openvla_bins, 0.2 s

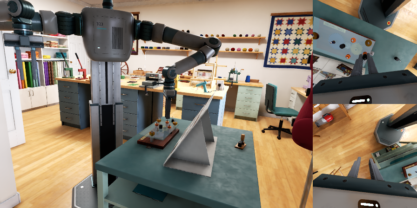R -529 -113 808, -4 97 24, 84 -10 54, 33. L 66 72 1168, -4 97 24, -11 -24 96, 17. Base. Camera 442, 4 -97 -24

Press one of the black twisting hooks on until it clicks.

128 128 128 128 128 128 65 128 129 128 128 128 128 0 128 128 128
